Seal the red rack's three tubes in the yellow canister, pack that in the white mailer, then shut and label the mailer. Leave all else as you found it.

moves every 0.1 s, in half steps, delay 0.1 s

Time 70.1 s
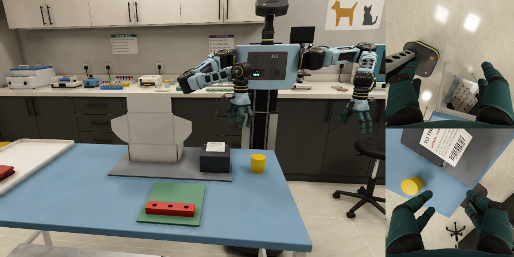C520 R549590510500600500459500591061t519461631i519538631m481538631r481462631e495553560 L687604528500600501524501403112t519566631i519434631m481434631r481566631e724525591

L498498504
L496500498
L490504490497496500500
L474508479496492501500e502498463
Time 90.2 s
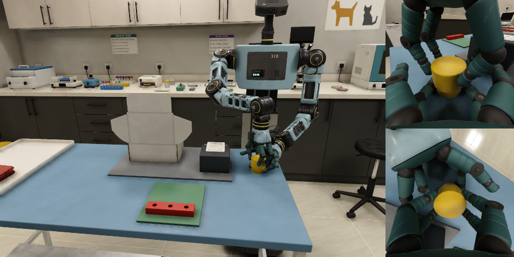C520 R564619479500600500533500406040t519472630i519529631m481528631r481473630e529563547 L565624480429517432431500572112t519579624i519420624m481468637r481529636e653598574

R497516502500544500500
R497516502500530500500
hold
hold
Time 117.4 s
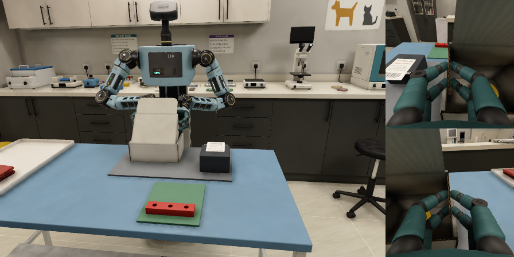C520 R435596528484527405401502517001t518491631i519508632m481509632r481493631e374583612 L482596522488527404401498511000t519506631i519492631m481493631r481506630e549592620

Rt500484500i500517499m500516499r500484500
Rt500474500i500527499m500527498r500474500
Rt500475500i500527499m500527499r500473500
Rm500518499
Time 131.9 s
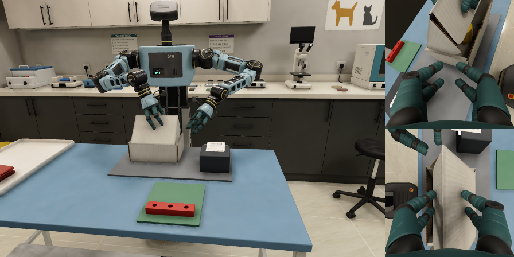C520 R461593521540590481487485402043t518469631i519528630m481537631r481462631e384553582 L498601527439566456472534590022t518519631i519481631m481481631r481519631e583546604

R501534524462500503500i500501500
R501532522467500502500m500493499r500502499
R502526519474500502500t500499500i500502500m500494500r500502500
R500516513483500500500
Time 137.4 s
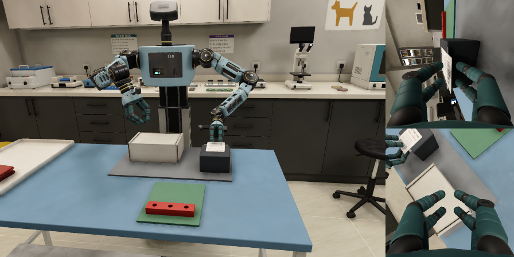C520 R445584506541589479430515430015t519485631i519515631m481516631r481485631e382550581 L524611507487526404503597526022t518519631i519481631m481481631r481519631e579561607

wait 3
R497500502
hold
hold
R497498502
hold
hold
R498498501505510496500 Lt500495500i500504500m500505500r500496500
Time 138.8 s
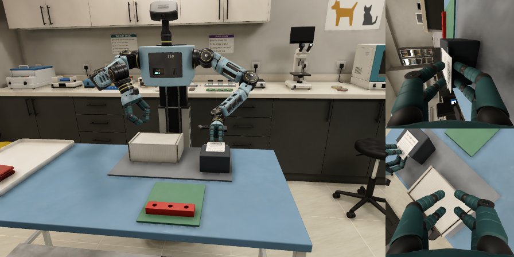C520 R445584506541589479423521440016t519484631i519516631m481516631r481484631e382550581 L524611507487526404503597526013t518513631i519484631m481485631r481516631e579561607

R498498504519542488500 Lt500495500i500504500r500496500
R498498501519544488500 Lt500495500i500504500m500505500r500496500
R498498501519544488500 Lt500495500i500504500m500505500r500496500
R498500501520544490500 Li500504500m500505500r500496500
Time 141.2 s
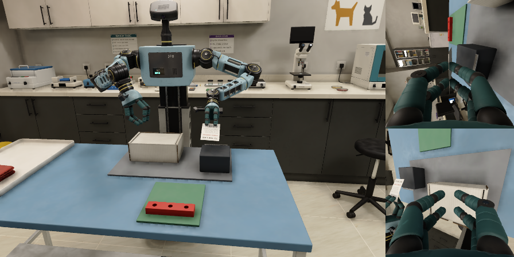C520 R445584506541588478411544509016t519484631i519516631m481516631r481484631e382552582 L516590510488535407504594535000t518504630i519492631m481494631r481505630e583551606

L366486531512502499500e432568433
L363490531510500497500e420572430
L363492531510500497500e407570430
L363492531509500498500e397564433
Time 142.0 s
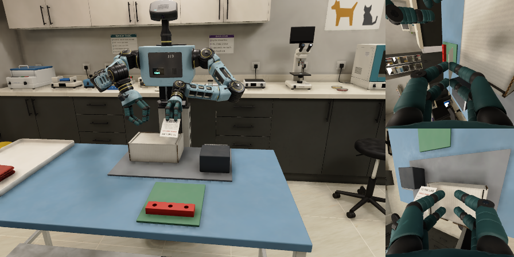C520 R445584506541588478411544509016t519484631i519516631m481516631r481484631e382552582 L473588519488547412506589546000t518504630i519492631m481494631r481505630e556571586

L410524520e415522477
L444540515504500499500
L474548512
L492548513
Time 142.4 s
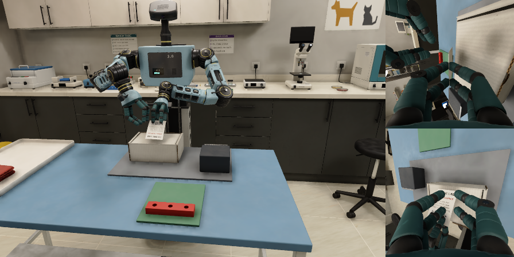C520 R445584506542588478411544509016t519484631i519516631m481516631r481484631e382552582 L458592522489550414507587549000t518504630i519492631m481494631r481505630e540576581

L502546519
L502536519i500515492r500488494
hold
hold
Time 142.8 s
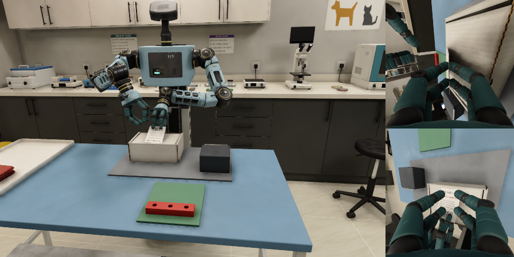C520 R445584506541588478411544509016t519484631i519516631m481516631r481484631e382552582 L458599524488550414507587549000t518504630i519492631m481494631r481505630e540578584

hold
L501500502
hold
hold
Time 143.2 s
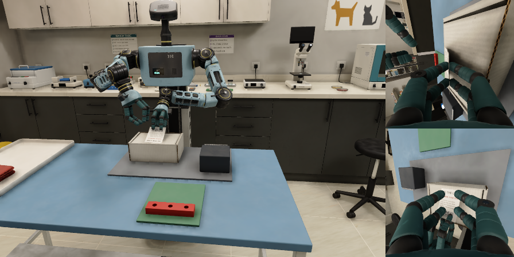C520 R445584506542588478411544509016t519484631i519516631m481516631r481484631e382552582 L458599524488550414507587550000t518504630i519492631m481494631r481505630e540578584

hold
L501500502
L503500500
hold
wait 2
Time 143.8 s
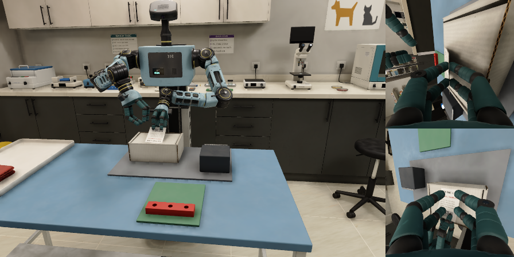C520 R445584506542588478411544509016t519484631i519516631m481516631r481484631e382552582 L458600524488550414507587550000t518504630i519492631m481494631r481505630e540578584

R520514500
R541530494
R564550489
R574562489
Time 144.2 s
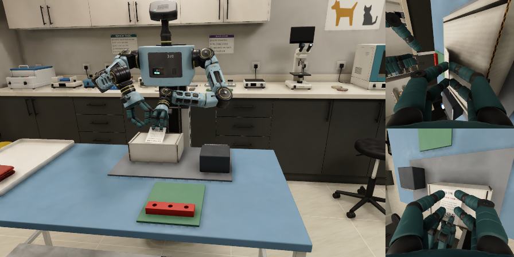C520 R448587505542588478411544509016t519484631i519516631m481516631r481484631e384553581 L458600524488550414507587550000t518504630i519492631m481494631r481505630e540578584

R561570491e554512492
R539568496
R517558500
R507546502
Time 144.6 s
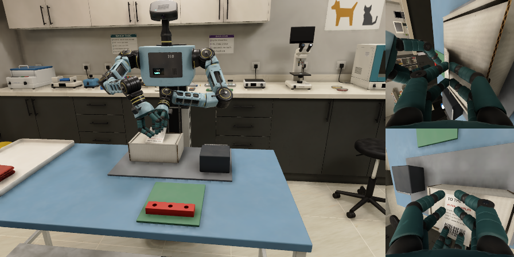C520 R458598504541588478411544509016t519484631i519516631m481516631r481484631e393555580 L459600524488550414507587550000t518504630i519492631m481494631r481505630e540578584

R501536502 L500498503
R500528503
R500518503
Rm500504501
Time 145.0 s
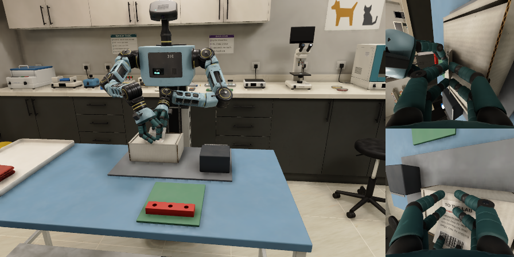C520 R458603503542588478411544509016t518484631i519516631m481512629r481484631e394557580 L458599524488550414507587550000t518504630i519492631m481494631r481505630e540578584

Rm500507503
Rm500509504
Rm500511504
Rm500512505 Lt500491496i500516491m500517491r500489494
Rm500514505 Lt500495498i500508496m500509496r500494497
Rm500515506 Lt500500499i500499500m500499500r500499500
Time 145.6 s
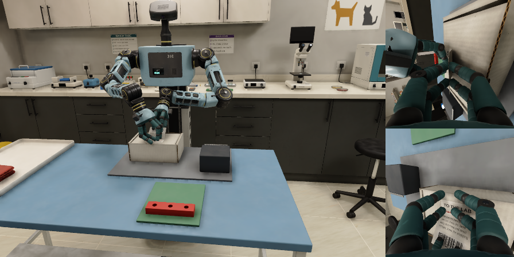C520 R458604504542588478411544509016t519484631i519516631m481510628r481484631e395557581 L458600524488550414507587550000t518504631i519493630m481494631r481505630e540578584

Rm500516506 Lt500502500i500498500m500498500r500502500
Rm500517506 Lt500504500i500496500m500496500r500504500
Rm500518506 Lt500512500i500489500m500490500r500511500
Rm500519506 Lt500519500i500487500m500486500r500519500
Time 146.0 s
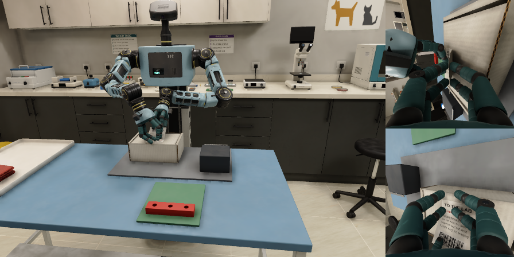C520 R458604504542588478411544509016t519484631i519516631m481511629r481484631e395557581 L458599524488550414507587550002t518507631i519489631m481491631r481508630e540578584

R501508502m500520506 Lt500519499i500490500r500520500
Rm500521505 Lt500514499r500517500
Rm500522505 Lt501508499r500511500
Rm500523505 Lt500498500i500504499m500506499r500497500
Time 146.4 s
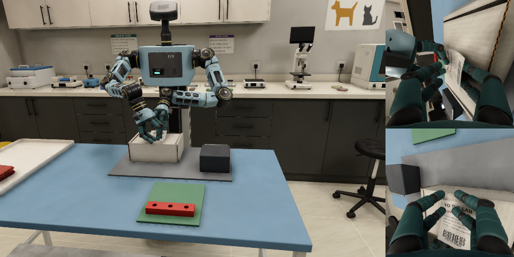C520 R458604504542588478411544509016t518484631i519516631m481511630r481484631e395557580 L459599524488550414507587550034t518528630i519478631m481478631r481528630e540578584

Rm500524505 Lt500490499i500511497m500513496r500485498
Rm500524505 Lt500486498i500516495m500518494r500478495
Rm500525505 Lt500489498i500514495r500482495
Rm500526505 Lt500493499i500509497m500509497r500489497
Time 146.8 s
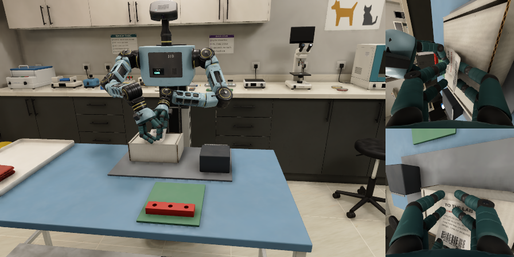C520 R458603504542588478411544509016t519484631i519516631m481512630r481484631e395557580 L459599524488550414507587550017t518520629i519487629m481489628r481518629e540578584

Lt500498501i500502501m500502501r500496500
Rm500527505 Li500497502m500498502r500500501
Rm500528505 Lt500501502i500496503m500497503r500502502
Rm500528505 Li500496502m500497502
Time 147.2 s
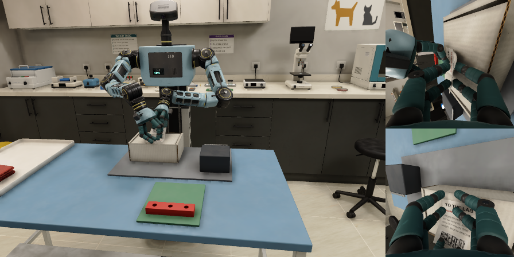C520 R458603504542588478411544509016t519484631i519516631m481513630r481484631e395557580 L459599524488550414507587550006t518515629i519493627m481495627r481512629e540578584

Rm500529505 Lt500501501i500497502m500497502r500502501
Rm500530505
L499498498r500502501
Rm500531504 L499496498i500499501m500498501
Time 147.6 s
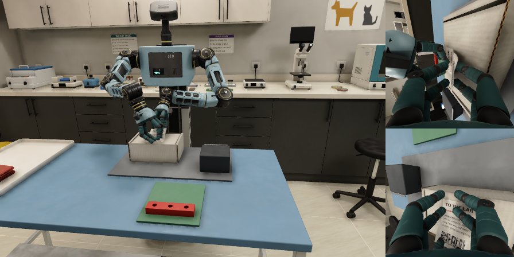C520 R459603504542588478411545509016t519484631i519516631m481513630r481484631e395557580 L459599524488550414507587550009t518516630i519490629m481492629r481513630e540578584

L498494497i500499501
Rm500532504 L499494496i500499501
L498492494
Rm500532504 L498492494i500499500
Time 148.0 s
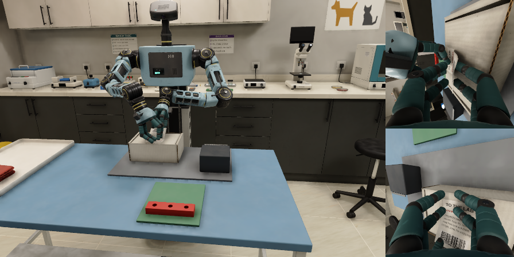C520 R459603504542588478411545509016t519484631i519516631m481514630r481484631e395557580 L459598524488550414507587550011t518516631i519488630m481491630r481514630e540578584

L498492501t500501500
Rm500533504 L501494514
L503496530
Rm500534504 L505496546
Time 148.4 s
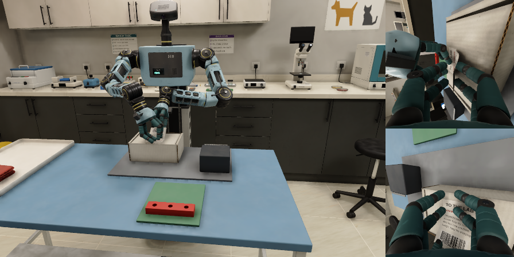C520 R459603504542588479411545509016t519484631i519516631m481514630r481484631e395557580 L459598524488550414507587550014t518518631i519488630m481491630r481517631e540578584

L507494560e513506510
Rm500534503 L507494565r500498499e511506512
Rm500534503 L506498551t500504500i500490501m500487501r500506500
hold
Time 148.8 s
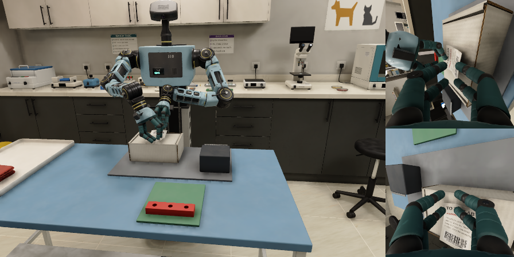C520 R458603504542588478411544509016t519484631i519516631m481516631r481484631e395557580 L460597532488550414507587549013t518517631i519488630m481491630r481516631e542579586

hold
hold
Rm500532503 L498500501
hold
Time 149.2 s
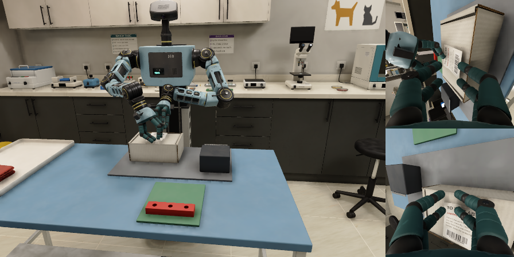C520 R459603504542588478411544509016t519484631i519516631m481517631r481484631e395557580 L460597535488550414507587549028t518522631i519478631m481478631r481522631e542580587

hold
hold
hold
L498502497
hold
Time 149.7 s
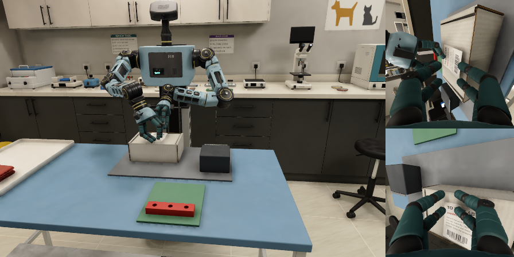C520 R459603504542588478411544509016t519484631i519516631m481517631r481484631e395557580 L460597535488550414507587550028t518522631i519478631m481478631r481522631e542580587

hold
hold
hold
R497494502m500531503 L526494491507502500500
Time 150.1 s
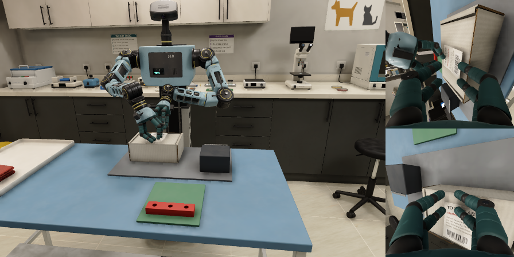C520 R459603504542588478411544509016t519484631i519516631m481517631r481484631e395557580 L460597535488550414507587550028t518522631i519478631m481478631r481522631e542580587

R498476507500500500500 L554488479514506499500
R499468526504498499500m500530503 L588480467524508499500
R503474548510496497500m500522502 L608476461530510500500e610430510
R506486568516494495500m500510500 L620472460533512500500
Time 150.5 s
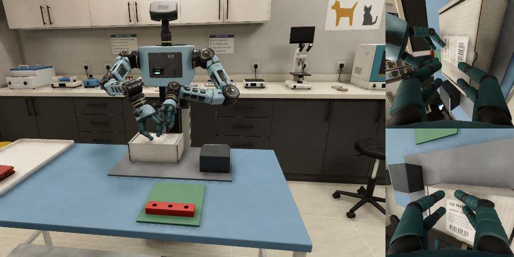C520 R459599505542589480411544509016t519484631i519516631m481538635r481484631e394556580 L469596531486558420509582557028t518522631i519478631m481478631r481522631e549577587

R508494577518494494500m500493500 L622470459533512500500
R509506576518494494500m500477498 L610470463528510501500
R508516564516496495500m500475497e480516513 L589474468524508502500
R504526545512498496500m500481496 L556482481516506501500
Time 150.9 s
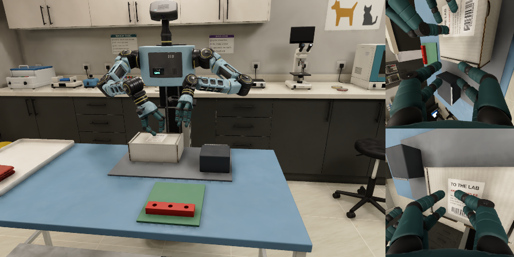C520 R460599517545589489412546511016t519484631i519516631m481531634r481484631e389559583 L488592524481571432513570570028t518522631i519478631m481478631r481522631e567563591

R501532524 L528490491
R498532511
R498528507
R498518504m500499500
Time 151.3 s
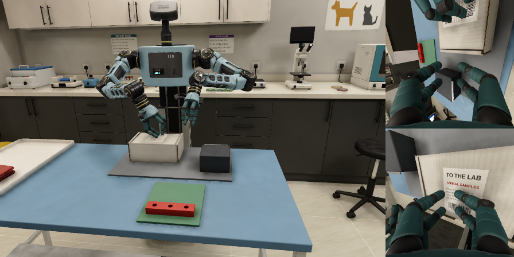C520 R461604521546588493412547512015t519484631i519515631m481517631r481484631e387562584 L494590522479574436514567573028t518522631i519478631m481478631r481522631e573558593

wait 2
Ri500506502m500503502
Ri500507502m500504502
Ri500508502m500505502
Ri500509503m500506503
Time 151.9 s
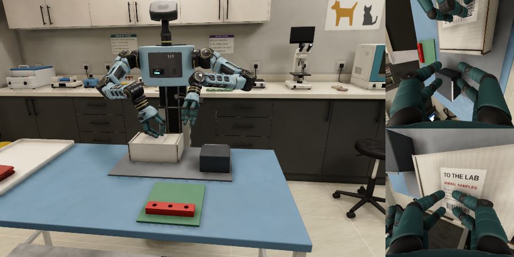C520 R460605521546588493412547512012t519484631i519512629m481513630r481484631e387562585 L494590523479574436514567573028t518522631i519478631m481478631r481522631e573558593

Ri500510503m500507503
Ri500510504 L501500502
Ri500511504m500508503
Ri500511504m500508503
Ri500512504m500509503
Ri500512504
Ri500513504m500509503
Rm500510503
R501498502t500488500i500527502m500523501r500488500
R500476503t500483500i500536500m500532500r500483500
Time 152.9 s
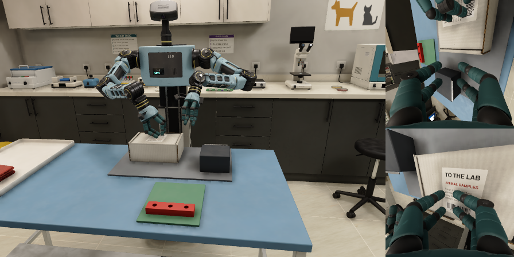C520 R461604521546588493412547512013t519484631i519514630m481514631r481484631e387562584 L494590523479574436514567573028t518522631i519478631m481478631r481522631e573558593

R486450505500500500500i500538499m500534499
R462430513494500502500i500533498m500528498r500491500
R436426521486500501500i500517498m500508499
R411436532480498503500i500492500m500491500
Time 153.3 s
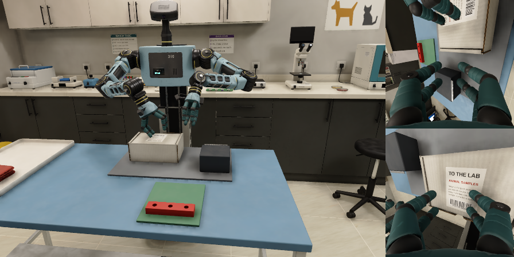C520 R460600521546589493412547512058t519468631i519543631m481542631r481470631e385560584 L494591522479574436514567573028t518522631i519478631m481478631r481522631e573558593

R395450537477498502500i500483501m500486501
R386460538475498504500i500483501m500488501
R383466538475498504500i500489500e396488571
R383468538475498504500
